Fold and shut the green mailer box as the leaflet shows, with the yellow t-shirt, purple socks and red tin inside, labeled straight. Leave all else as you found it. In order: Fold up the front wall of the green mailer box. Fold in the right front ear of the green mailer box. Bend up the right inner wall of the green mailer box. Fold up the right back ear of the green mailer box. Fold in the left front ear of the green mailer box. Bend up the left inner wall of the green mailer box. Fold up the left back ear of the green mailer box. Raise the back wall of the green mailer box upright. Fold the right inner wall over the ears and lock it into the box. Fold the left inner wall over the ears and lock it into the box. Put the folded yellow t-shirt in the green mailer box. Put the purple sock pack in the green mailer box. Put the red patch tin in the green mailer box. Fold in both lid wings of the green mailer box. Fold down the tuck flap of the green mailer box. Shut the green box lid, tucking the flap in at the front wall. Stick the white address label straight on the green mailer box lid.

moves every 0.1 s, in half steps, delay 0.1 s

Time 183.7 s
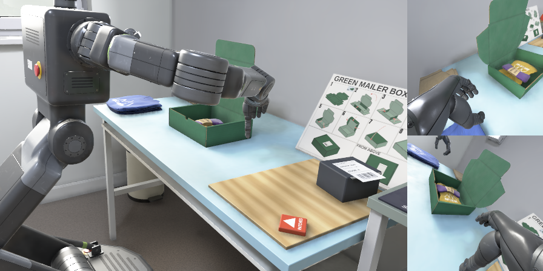C520 R535584529505597524519476595096t515488623i521606624m504607626r487607622l472603603e491529428 L453578662512590457404500473042t515482624i521425625m504425625r488424622l472423609e355556653

hold
hold
hold
hold
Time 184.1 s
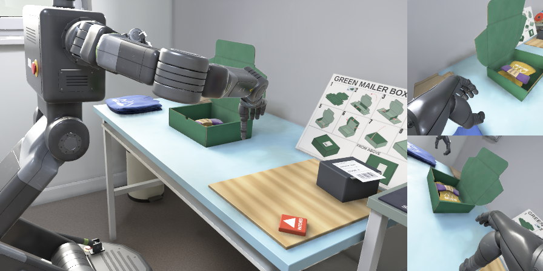C520 R535585526505597524521475595096t515488623i521606624m504607626r487607622l472603603e489529428 L456577661511590458403500475042t515482624i521425625m504425625r488424622l472423609e356556654

hold
hold
hold
hold
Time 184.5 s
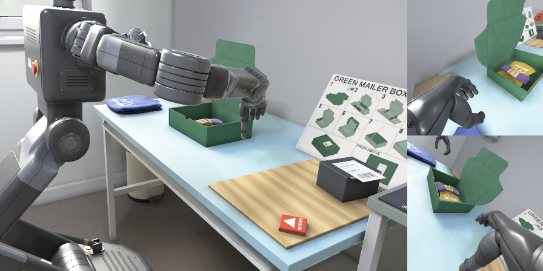C520 R535585527505597524521476595096t515488623i521606624m504607626r487607622l472603603e489529428 L455578662511590457403500475042t515482624i521425625m504425625r488424622l472423609e356556654

hold
hold
R505500471500516500500t500504501i500497501m500499499r500499500l500499501
R511502444500530502500t500511502i500490502m500493500r500493500l500496502
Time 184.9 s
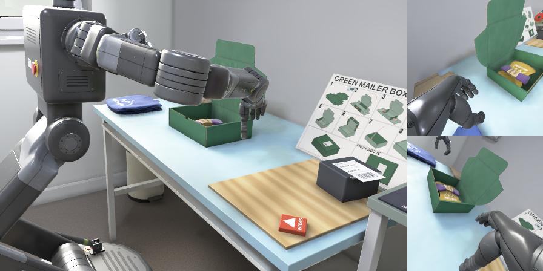C520 R535585526505597524522476594096t515488623i521606624m504607626r487607622l472603603e488528427 L456578662511590457403500475042t515482624i521425625m504425625r488424622l472423609e355556654

R511502431498536502500m500488500r500488500l500493504
R511502431498536502500m500489500r500489500l500494503
R513502431498536500500t500504500i500496500m500495500r500496500l500499501
R513502431498536500500i500499500m500501500r500498500l500498501
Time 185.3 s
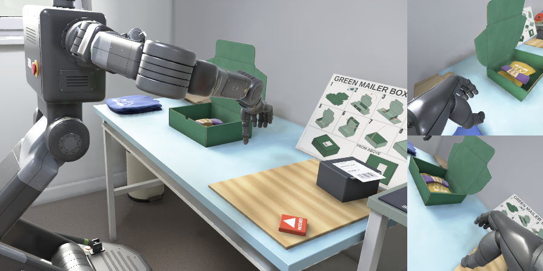C520 R538585512510597521547477585081t516499625i521596626m504595625r487595622l472596606e479522419 L455578662511590457403500475042t515482624i521425625m504425625r488424622l472423609e356556654

R514502433500536502500t500511500i500495500m500498500
R516502433500538502500t499501500i500501500m500499500
R514502433498538502500t500508500i500496500m500496500
R514504433498538502500t500495500i500501500m500499500
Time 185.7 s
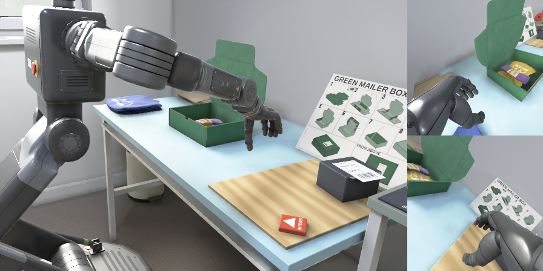C520 R541586497514597517568478570074t515505625i521593626m504594625r487594622l472595607e471517415 L455578662511590457403500475042t515482624i521425625m504425625r488424622l472423609e356556654

R514502433498536500500
R514502433498536500500m500501500
R516502433498538502500e471502486
R516502433498538502500
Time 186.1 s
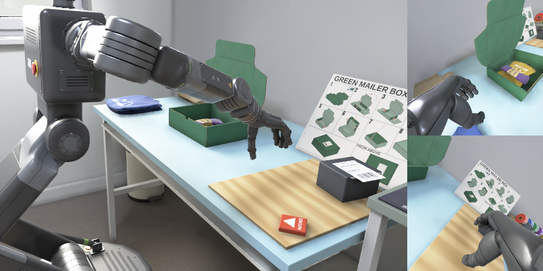C520 R544587482517598512584479549077t515501625i521593626m504593625r487594622l472595607e465516412 L455578662511590457403500475042t515482624i521425625m504425625r488424622l472423609e356555654

R516502433498536502500
R516504433498536502500
R516502435498538500500
R516502435498536500500
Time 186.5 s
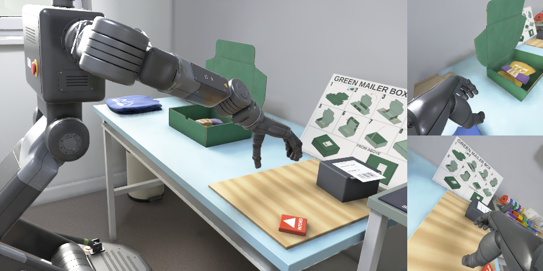C520 R548588468518598507595481525077t515501625i521593626m504593625r487594622l472595607e461516410 L455578662511590457403500475042t515482624i521425625m504425625r488424622l472423609e356555654

R516502433498536502500
R514502433498536502500
R516502433498538500500
R516502435498536500500
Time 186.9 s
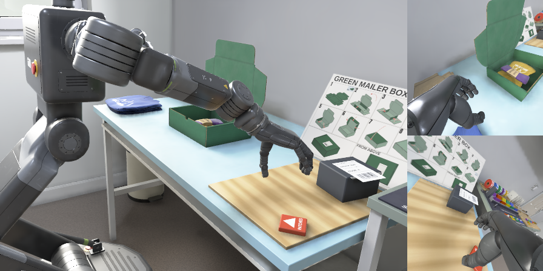C520 R551589453518598501598482499077t515501625i521593626m504593625r487594622l472595607e459516410 L455578662511590457403500475042t515482624i521425625m504425625r488424622l472423609e356555654

R516502435498536502500e498510498
R515502439498534502500
R508500462500522500500
hold
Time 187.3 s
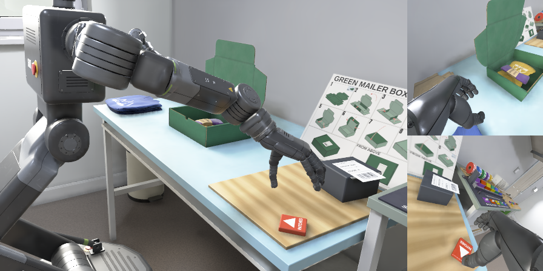C520 R554589439517599496595483474077t515501625i521593626m504593625r487594622l472595607e459517410 L455578662511590457403500475042t515482624i521425625m504425625r488424622l472423609e356556654

R500498500
R500500502498500500500
hold
hold
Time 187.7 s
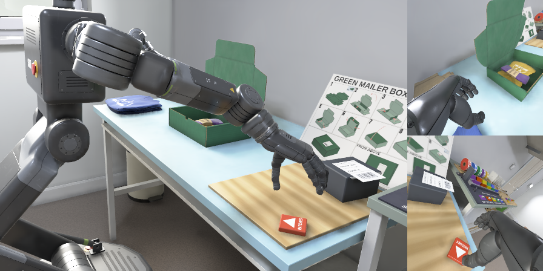C520 R554589439517598496595482473077t515501625i521593626m504593625r487594622l472595607e459517410 L455578662511590457403500475042t515482624i521425625m504425625r488424622l472423609e356556654

hold
hold
R500498502
R503498504
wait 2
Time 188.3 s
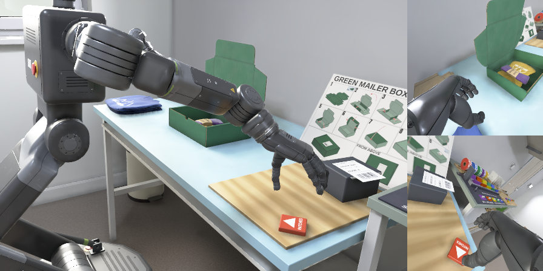C520 R555589439517598495595482473077t515501625i521593626m504593625r487594622l472595607e460518410 L455578662511590457403500475042t515482624i521425625m504425625r488424622l472423609e356556654

hold
R500530500504502512500
R502562498507502521500
R504580497508502523500
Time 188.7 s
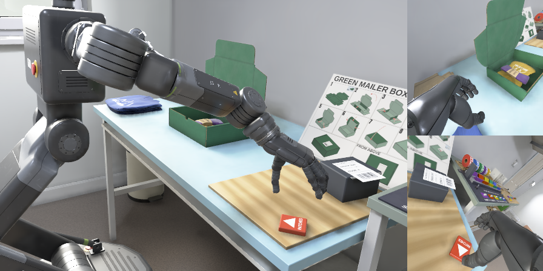C520 R554596439509600498595490472077t515501625i521593626m504593625r487594622l472595607e463518411 L455578662511590457403500475042t515482624i521425625m504425625r488424622l472423609e356556654

R504578499505502519500
R502554502502502512500
R500528502
R498516500
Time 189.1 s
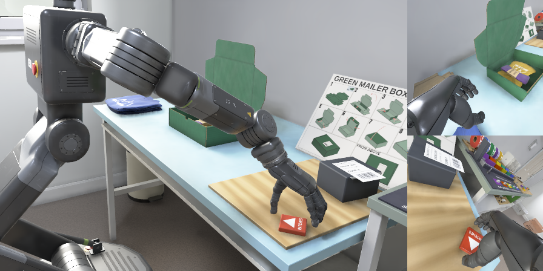C520 R555608439500600500596500470077t515501625i521593626m504593625r487594622l472595607e470520414 L456578662511590457403500475042t515482624i521425625m504425625r488424622l472423609e356556654

R498514500
R500508500
R500502502
hold
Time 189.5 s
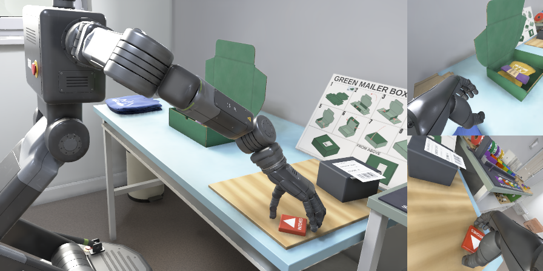C520 R555611439500600500595500470077t515501625i521593626m504593625r487594622l472595607e471521415 L456578662511590457403500475042t515482624i521425625m504425625r488424622l472423609e356556654

hold
Rt500501500i500499500m500497500r500498500l500498501
Rt500506500i500494500m500492500r500492500l500492502
Rt500510500i500490500m500488500r500488500l500489502
Rt500510500i500490500m500488500r500488500l500489501
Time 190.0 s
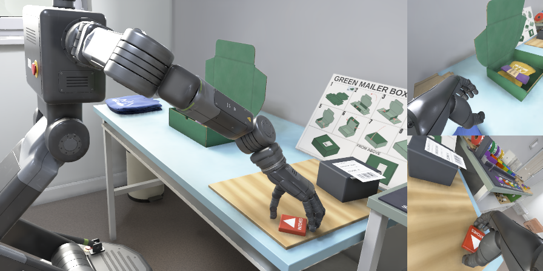C520 R555611439500600500595500470065t515506625i521587626m504586625r487587622l473587609e471521415 L456578662511590457403500475042t515482624i521425625m504425625r488424622l472423609e356556654

Rt500509500i500491500m500488500r500488500l500488500
Rt500497500i500490500m501500500r500494500l500496500
R500498500t500502500i500500499m500500499r500500499l500499500
Rt500513499i500499499m500499499r500499500
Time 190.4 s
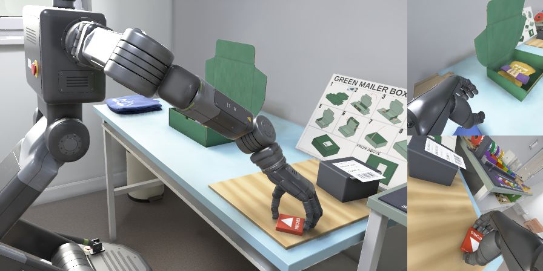C520 R555611439500600500595500470059t516506625i521579626m504581625r487578622l472579609e471521415 L456578662511590457403500475042t515482624i521425625m504425625r488424622l472423609e356556654

Rt500523498i500496499m500495499
Rt500522497i500491499m500494499
Rt500522497i500487499m500490499r501497499l500499500
Rl500497500
hold
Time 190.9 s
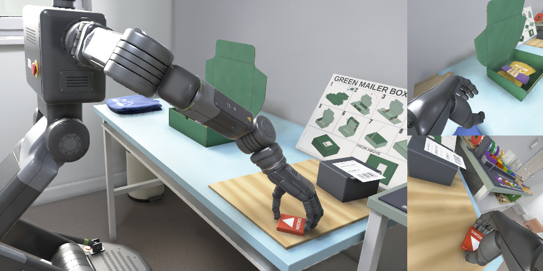C520 R555611439500600500595500470055t516511625i521581625m504581625r487580622l472579609e471521415 L455578662511590457403500475042t515482624i521425625m504425625r488424622l472423609e356556654

R500494502t499522497
R500488502
R500476500
R500462500500500498500
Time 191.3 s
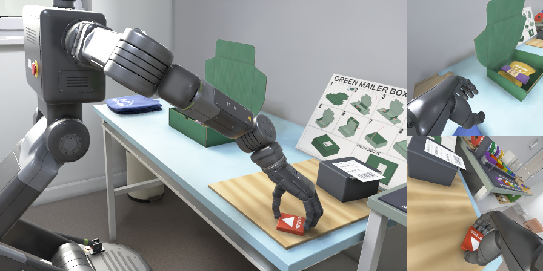C520 R555609439500600500595500470055t516511625i521581625m503581626r488578621l472576609e470520414 L456578662511590457403500475042t515482624i521425625m504425625r488424622l472423609e356556654

R498436500499500492500
R496412503495500485500
R494400503493500479500e450488480
R494404503492500477500e450494482
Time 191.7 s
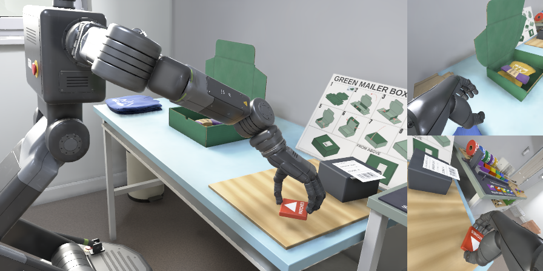C520 R555595439508600498595492470055t515511625i521581625m503581626r488578621l472576609e462517411 L456578662511590457403500475042t515482624i521425625m504425625r488424622l472423609e356556654

R496442501495500485500m501490498
hold
R502498502
hold
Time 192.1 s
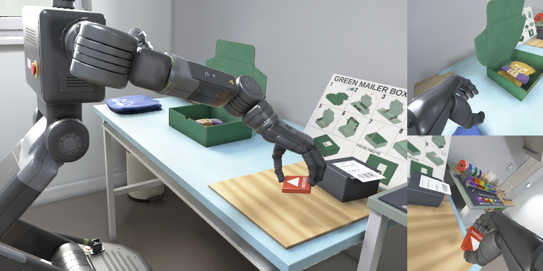C520 R554584439517598495594482471055t515511625i521581625m504581626r488578621l472576609e458517409 L455578662511590457403500475042t515482624i521425625m504425625r488424622l472423609e356556654

hold
hold
R489498544500492500500
R478498589500486502500
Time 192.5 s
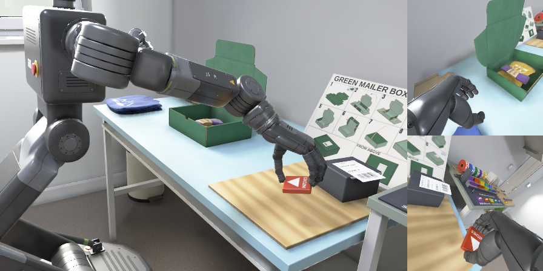C520 R554585442517598496595482472055t515511625i521581625m504581626r488578621l472576609e459517410 L455578662511590457403500475042t515482624i521425625m504425625r488424622l472423609e356556654

R471498612498482502500
R473498610498482500500
R473496608500482500500
R473496608500482502500
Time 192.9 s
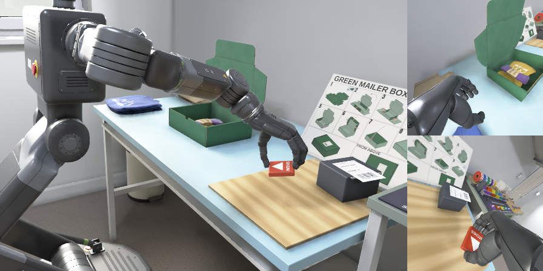C520 R548584465517598497597483485055t515511625i521581625m504581626r488578621l472576609e465519412 L455578662511590457403500475042t515482624i521425625m504425625r488424622l472423609e356556654

R473498608500482502500
R473498608500482500500t501523497m500489497r499499501
R472498606500482502500
R472498606500482502500
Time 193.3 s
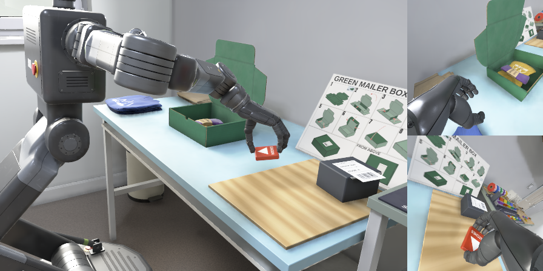C520 R542584488516599499599484498055t516511625i521581625m504580626r487578622l472576609e477522418 L455578662511590457403500475042t515482624i521425625m504425625r488424622l472423609e356556654

R473498608500482502500
R473498608500482500500e568520556
R472498606500484500500e566518560
R472496606500484500500e566518568
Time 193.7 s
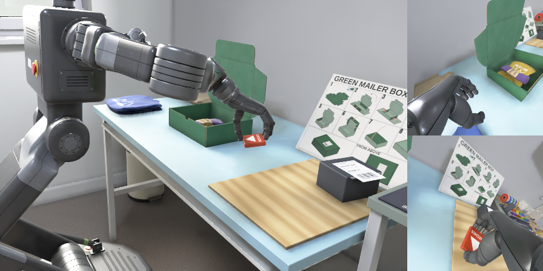C520 R536584510516599501598484511055t516511625i521581625m504580626r487578622l472576609e491527430 L456578662511590457403500475042t515482624i521425625m504425625r488424622l472423609e356555654

R472498606500482502500e563518575
R474498605500482502500
R472498606500482502500
R472496604502482500500
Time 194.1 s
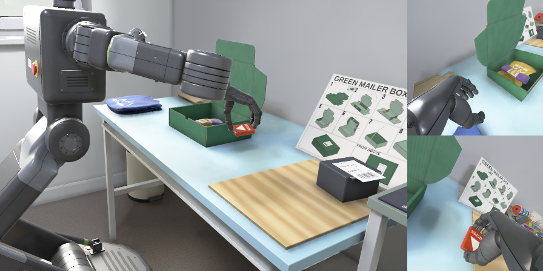C520 R530584533514599503596485523055t516511625i521581625m504580626r487578622l472576609e503531447 L456578662511590457403500475042t515482624i521425625m504425625r488424622l472423609e356556654

R470496604502482500500
R472498604500484500500e536510596
R472498604500484500500e530506599
R472496606500482500500e524506597
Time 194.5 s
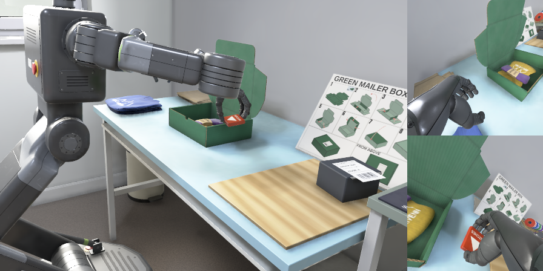C520 R525584553514599505593485534055t516511625i521581625m504580626r487578622l472576609e510534462 L456578662511590457403500475042t515482624i521425625m504425625r488424622l472423609e356556654

R472498604500482502500e515508595
R472496606502482502500e509506596
R470496604502482500500e503506595
R471504600500484500500e498508591
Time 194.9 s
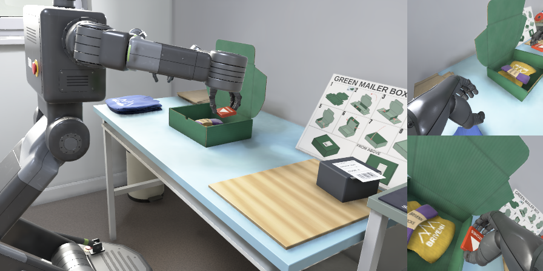C520 R518584579512599506587486547055t516511625i521581625m504580626r487578622l472576609e513535488 L456578662511590457403500475042t515482624i521425625m504425625r488424622l472423609e356556654

R477528587499486506500e493516580
R484560565494488511500t500523497r500498500e488528563
R493586533492492515500e486538539
R500596510492498515500e487540520
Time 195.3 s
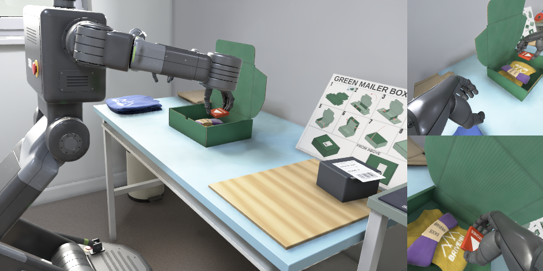C520 R514595594504600503583495555055t516510625i521581625m504580626r487578622l472576609e511540502 L455578662511590457403500475042t515482624i521425625m504425625r488424622l472423609e355555654

R501574496494500511500
R499544496
R499524496
R499522496
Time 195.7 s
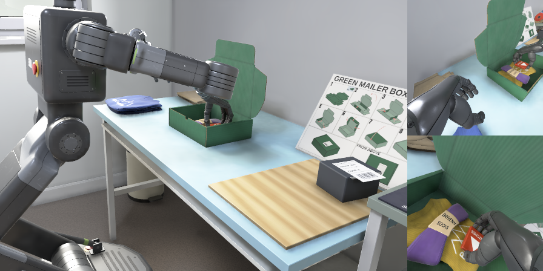C520 R514607594499600500583501555055t516510625i521580625m504580626r487577622l472576609e509546503 L456578662511590457403500475042t515482624i521425625m504425625r488424622l472423609e355556654

R502512498
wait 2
Rt499517498i500491499m501492498
Rt500506500i500497500m500497500r500499500
Rt500499500i500501500m500501500r500501500l500501500
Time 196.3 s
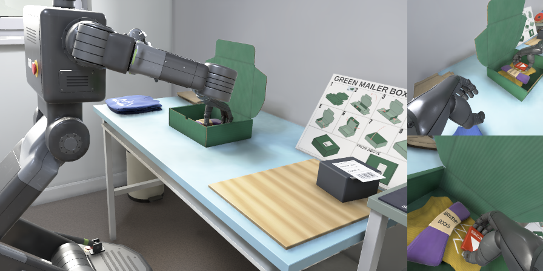C520 R514609594500600500583500555056t516509625i521580625m504580626r487577622l472576609e509546503 L455578662511590457403500475042t515482624i521425625m504425625r488424622l472423609e356556654

Rt500499500i500502500m500502500r500502500l500502500
Rt500499500i500502500m500502500r500503500l500503500
Rt500499500i500503500m500503500r500503500l500503500
Rt500495500i500505500m500507500r500507500l500507500
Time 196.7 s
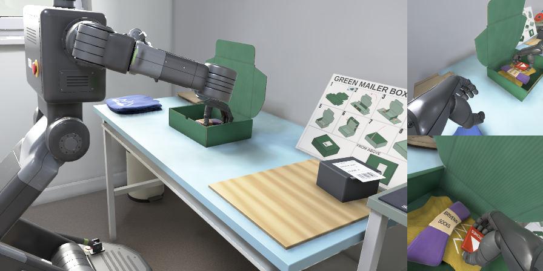C520 R514609594500600500583500555060t516507625i521583626m504583626r487580622l472579609e509547503 L456578662511590457403500475042t515482624i521425625m504425625r488424622l472423609e356556654

Rt500493500i500508500m500508500r500512500l501510500
Rt499496500i500506500r500509500l501509499
hold
R499494496l500504499
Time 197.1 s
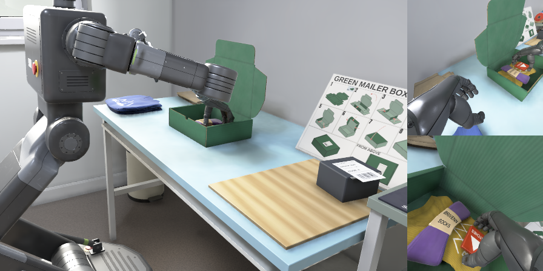C520 R514609594500600500583500555073t515502625i521590626m504590626r487591622l474588610e509547503 L456578662511590457403500475042t515482624i521425625m504425625r488424622l472423609e355556654

R500480498t500501500
R500460498502500498500
R500432498505500491500
R501410492510500486500e512460486
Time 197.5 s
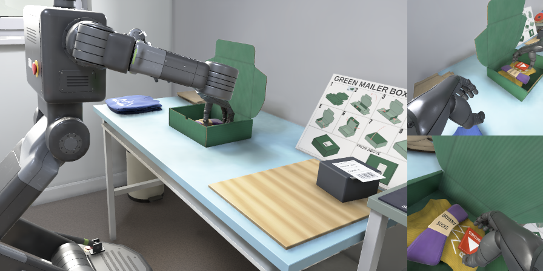C520 R514601594502600501584497555073t515503625i521590626m504590626r487591622l473591608e510544502 L456578662511590457403500475042t515482624i521425625m504425625r488424622l472423609e355556654

R508410474512498484500e515458465
R521424454510496484500e515464443
R534454432506494489500e511476417
R543478416505492495500e504484398
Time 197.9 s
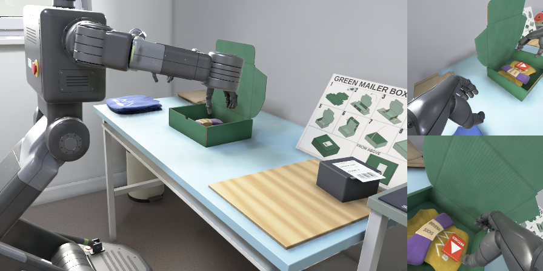C520 R519586586513599509581485556073t515503625i521590626m504590626r487591622l473591608e513536490 L455578662511590457403500475042t515482624i521425625m504425625r488424622l472423609e355556654

R548494409504492497500e496490389
R548498409503492495500e489490390
R546496410503492495500e481488396
R548496409504492497500e473488397
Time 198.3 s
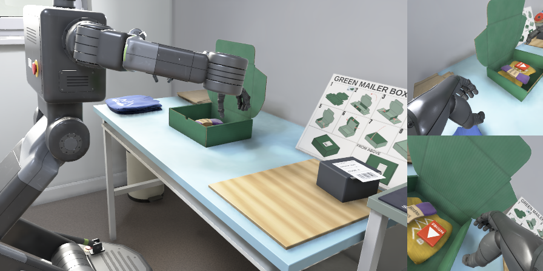C520 R529585567515598512577481561073t515503625i521590626m504590626r487591622l473591608e511534467 L456578662511590457403500475042t515482624i521425625m504425625r488424622l472423609e355556654

R548496409504492497500e468484400
R549496411503492495500e463482407
R546496410503492495500e460480415
R543496414503492495500e457484422
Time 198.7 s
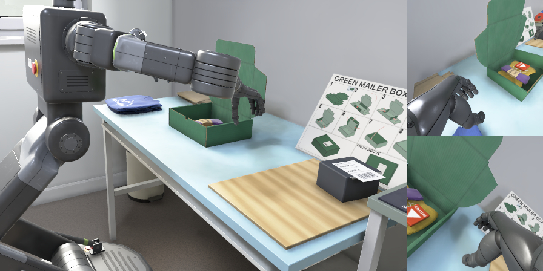C520 R540585548517597515572477565073t515503625i521590626m504590626r487591622l473591608e503530447 L456578662511590457403500475042t515482624i521425625m504425625r488424622l472423609e356556654

R526498447
R511498480
hold
hold
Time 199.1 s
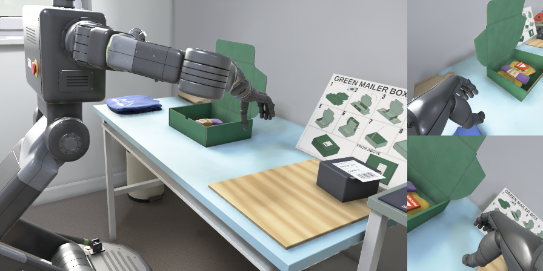C520 R543585541518597517571476566073t515503625i521590626m504590626r487591622l473591608e500529441 L456578662511590457403500475042t515482624i521425625m504425625r488424622l472423609e355555654

hold
Lt500503500i499495501m500504498r500501500
Lt500512502i498486502m500517488r500514494l501506500
Lt500523500i496478500m501530468r502532475l504522492
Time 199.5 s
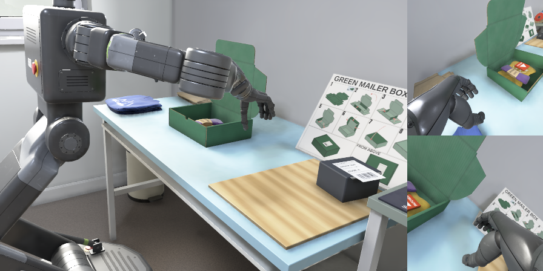C520 R543585542518597517571476566073t515503625i521590626m504590626r487591622l473591608e500529441 L456578662511590457403500475045t515486625i520419626m504432621r487428620l472424609e356556654

Lt500525498i495479498m502525459r502533455l507537472
Lt500519497i496484497m502512465r503519454l505530457
Lt500510498i498491498m501502484r501505474l503513462
Lm500501494l501502482
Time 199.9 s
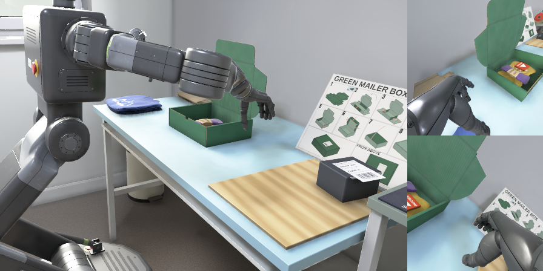C520 R543585542518597517571476566073t515503625i521590626m504590626r487591622l473591608e500529441 L456578662511590457403500475071t515512623i516395624m506456578r490460570l478461567e356555654

Lm500500496r500500498
Lr500499496l500500497
Rt500498500i500503500m500495499r500499500
Rt500494500i498508500m500477490r500484497l500494502 Lr500500498
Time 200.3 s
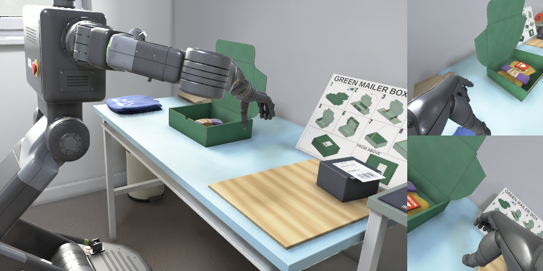C520 R543585542518597517571476566073t515502625i521591626m504589625r487591622l473591608e500529441 L456578662511590457403500475072t515512623i516394624m506456574r490460567l478461561e356555654

Rt500489499i496512499m501462473r501459480l503468499
Rt500488498i495511498m502462459r503453457l507448478
Rt500491498i496507498m502477461r503468453l505458456
Rt500495499i498503499r502489469l503481456
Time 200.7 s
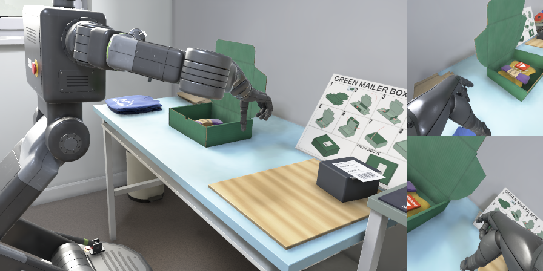C520 R543585542518597517571476566070t515490623i516605624m506545585r490541582l479539587e500529441 L456578662511590457403500475072t515512623i516394624m506456574r490460566l478461560e356555654

Rl499500474
Rm500500497l500501493
Rr500501496l500501496
Rr500501496
